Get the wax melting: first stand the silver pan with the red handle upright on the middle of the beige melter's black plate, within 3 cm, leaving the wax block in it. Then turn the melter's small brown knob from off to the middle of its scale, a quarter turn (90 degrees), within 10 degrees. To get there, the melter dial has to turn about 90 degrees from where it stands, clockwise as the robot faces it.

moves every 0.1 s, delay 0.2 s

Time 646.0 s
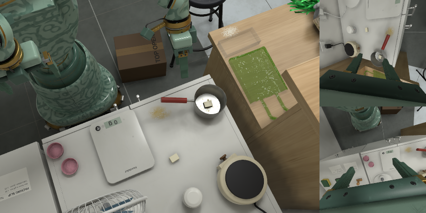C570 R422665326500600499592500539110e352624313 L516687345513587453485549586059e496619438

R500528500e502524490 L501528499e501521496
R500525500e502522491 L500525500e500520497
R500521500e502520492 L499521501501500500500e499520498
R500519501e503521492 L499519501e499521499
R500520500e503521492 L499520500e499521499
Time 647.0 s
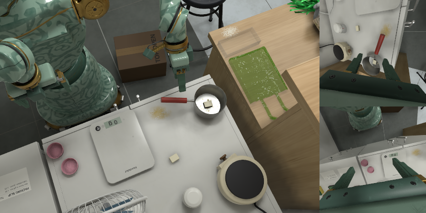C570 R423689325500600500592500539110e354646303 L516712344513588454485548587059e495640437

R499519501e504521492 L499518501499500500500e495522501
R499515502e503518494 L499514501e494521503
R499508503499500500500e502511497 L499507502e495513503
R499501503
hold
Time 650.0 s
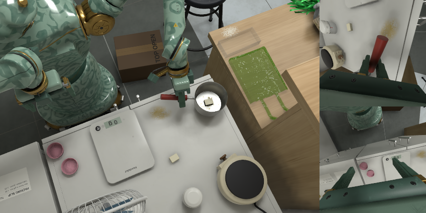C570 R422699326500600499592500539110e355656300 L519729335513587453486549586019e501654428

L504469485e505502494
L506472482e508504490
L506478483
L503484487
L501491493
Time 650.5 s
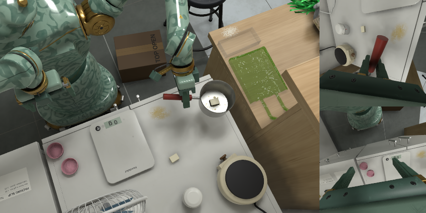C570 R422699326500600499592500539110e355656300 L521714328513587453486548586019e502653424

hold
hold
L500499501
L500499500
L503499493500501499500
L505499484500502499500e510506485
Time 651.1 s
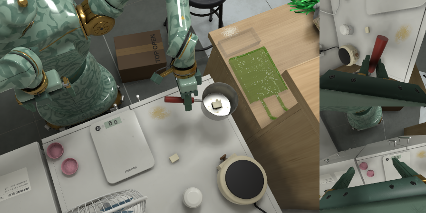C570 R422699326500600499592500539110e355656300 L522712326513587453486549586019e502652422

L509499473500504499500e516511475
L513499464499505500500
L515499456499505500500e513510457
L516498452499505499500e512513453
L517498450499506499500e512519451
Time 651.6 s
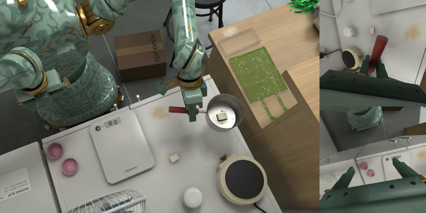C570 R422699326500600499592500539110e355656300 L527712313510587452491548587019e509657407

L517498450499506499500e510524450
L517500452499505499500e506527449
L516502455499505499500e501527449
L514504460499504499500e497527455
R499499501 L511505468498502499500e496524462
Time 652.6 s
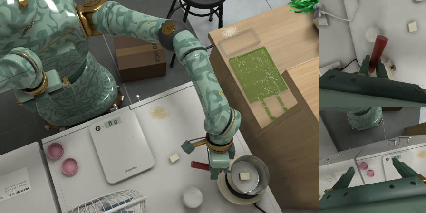C570 R422699326500600499592500539110e355656300 L540716274504587452504548587019e510678367

hold
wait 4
L500502501
L500506501
Re500500500 L500507500e504508502
L500505500
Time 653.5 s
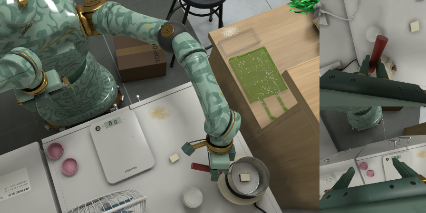C570 R422699326500600499592500539110e355656300 L540717274504587451504549587019e510678367

L499503501
L499501501499500500527
hold
hold
hold
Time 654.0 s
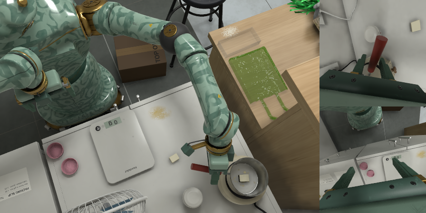C570 R422699326500600499592500539110e355656300 L540719273504587450504549587046e512680368

L500498501
L499493504
L499486508499501499507
L499479514497503498500
L500476519496505497500
L502483522494507496500
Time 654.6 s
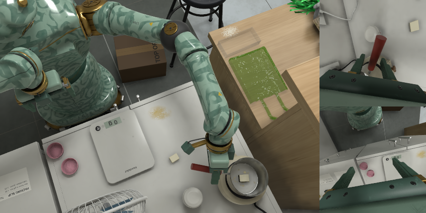C570 R422699326500600499592500539110e355656300 L540715275504586450505550586053e513678372

L504494523492508495500
L505506525490510493500
L506513525489512492497
L508518523489512492500
L510522521489512492500
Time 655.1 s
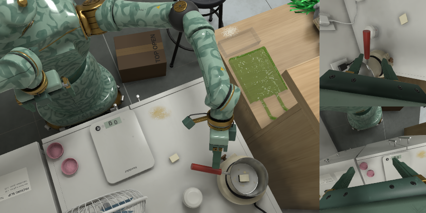C570 R422699326500600499592500539110e355656300 L542712287504578437523560576053e521682393

L512526518488512493500
L514530515488512493497
L515532513489511493500
L515530511490510493500
L512523509492508494500
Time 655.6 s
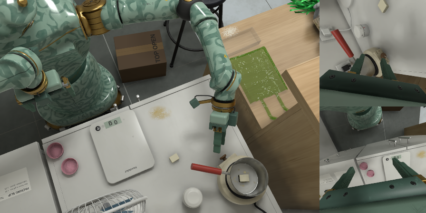C570 R422699326500600499592500539110e355656300 L548726296498562422547570555047e525696408

L509517507494505495500
L504508504497503497500
hold
hold
hold
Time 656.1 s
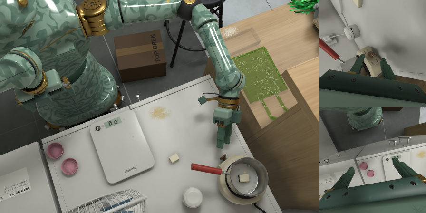C570 R422699326500600499592500539110e355656300 L553735300494554416558571541047e525701411

hold
hold
L499500499
hold
L499500500
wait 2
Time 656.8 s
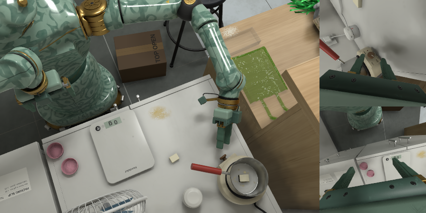C570 R422699326500600499592500539110e355656300 L552736299494554416557571541047e525701411

L499501497
L499503493500500500496
L499505489
L498506486
L498506485
L498506486500500500497
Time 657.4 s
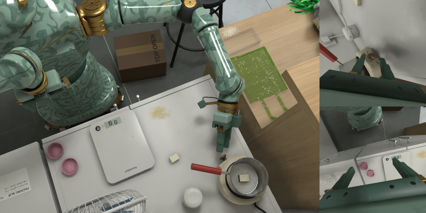C570 R422699326500600499592500539110e355656300 L552738295494554416557571541043e525701407

L499506488
L499504491
hold
hold
hold
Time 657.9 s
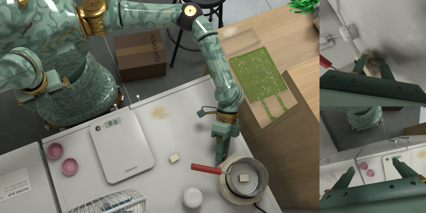C570 R422699326500600499592500539110e355656300 L551741289494554416557571541040e525701401

L500499500500500500481
hold
hold
hold
L500500501500500499500
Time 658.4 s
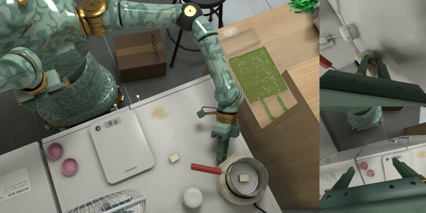C570 R422699326500600499592500539110e355656300 L551740289493554416557571541025e525701401

L500500501502500496492
L500500501505500492500
L500500501509500489500
L500500501510500486500
L499500501511500485500
L499500501511501485500
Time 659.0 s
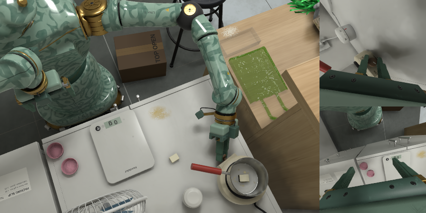C570 R422699326500600499592500539110e355656300 L552741290502562422566558548025e525696399

L499500500511501486500e498491490
L499500500511501485500
L499500500511501485500
L499500500511502485500
L498499500511502486500
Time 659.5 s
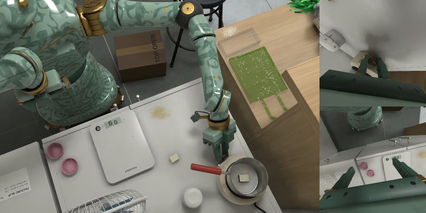C570 R422699326500600499592500539110e355656300 L553741290522574436577527558025e523689394

L498499500511502486500
L498499500511501486500
L498499500511501485500
L498499500511502485500
L498499499511502485500
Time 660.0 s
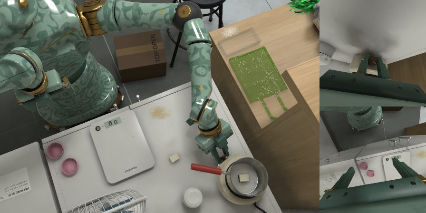C570 R422699326500600499592500539110e355656300 L553741291543576452580493560025e520683386

L498499499511501486500
L498499499511501486500e493496483
L498500499511502485500
L498500500511502485500
L498500499512501486500e493500482
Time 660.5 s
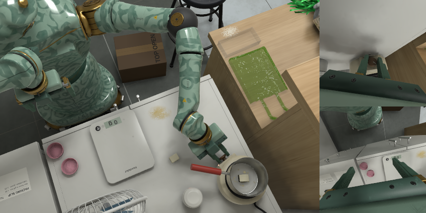C570 R422699326500600499592500539110e355655300 L554741291563570467573460555025e516679377

L497500499511501487500e494505484
L497500499510501489500e498511488
L497500499508501491500
L498500499505501494500e500508495
L498501499503501497514
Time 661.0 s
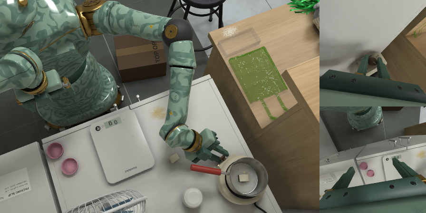C570 R422699326500600499592500539110e355656300 L554740291579557478560433545025e513681369

hold
hold
hold
L498499502500501500503
L494495503
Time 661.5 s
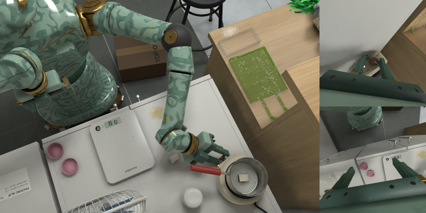C570 R422699326500600499592500539110e355656300 L553740290582554480557429542039e513683368

L488491504500500500507
L481484507e502495507
L476476511500500500507e504493512
L474471515e501486514
L474468517500499500504e498481513
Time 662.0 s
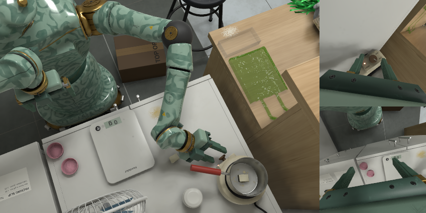C570 R422699326500600499592500539110e355656300 L547736293582554479557429541056e514680372

L478473515e498484511
L485481511
L493489506
hold
hold
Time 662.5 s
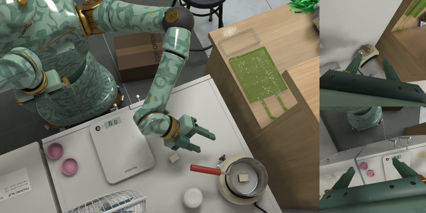C570 R422699326500600499592500539110e355655300 L537723300582554479557429542060e513673377

hold
hold
hold
hold
hold
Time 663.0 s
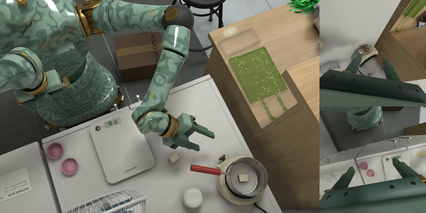C570 R422699326500600499592500539110e355655300 L537722300582554480557429542060e513673377

hold
hold
hold
hold
hold
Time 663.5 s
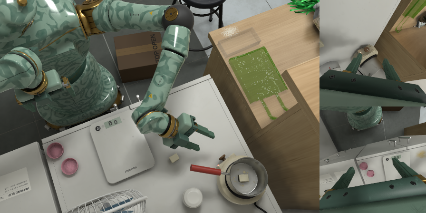C570 R422699326500600499592500539110e355655300 L537722300582554480557429542060e513673377

done
